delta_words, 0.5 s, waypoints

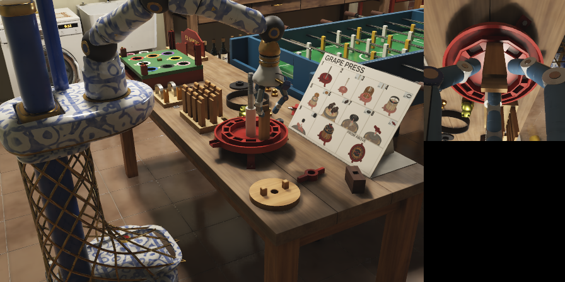R 146 531 1272, -4 100 8, -100 -4 3, 39, tips 0 -27 146, 23 14 146, -25 14 147. Base. Camera 707, -2 45 89, 100 4 0

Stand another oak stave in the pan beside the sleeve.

R left 30 up 100 away 15 tipnear 1 cw 9 open 1t500500500i501500500m501500500
